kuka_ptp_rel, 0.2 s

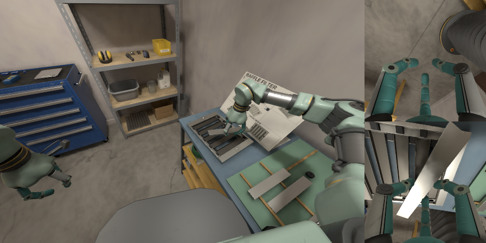R joints 87 58 -91 99 -124 105 11, 488 -347 950, -1 1 -100, -100 4 1, 42, tips 0 -33 147, 22 14 145, -24 14 145. L joints 110 78 -107 133 -120 108 -80, 332 361 1004, 0 0 -100, -17 -99 0, 34, tips 0 25 147, 22 -12 146, -21 -13 147. Torso joints 392. Base. Camera 107 -15 1432, 72 -13 -68, -18 -98 0

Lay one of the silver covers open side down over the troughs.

R: PTP_REL {A1 1.07, A2 -8.34, A3 -1.46, A4 -12.08, A5 1.38, A6 -0.67, A7 -11.88}
R: GRIP(27.0)
L: PTP_REL {A1 0.03, A2 0.05, A3 0.01, A4 0.09, A5 -0.01, A6 0.03, A7 0.03}
L: GRIP(33.8)
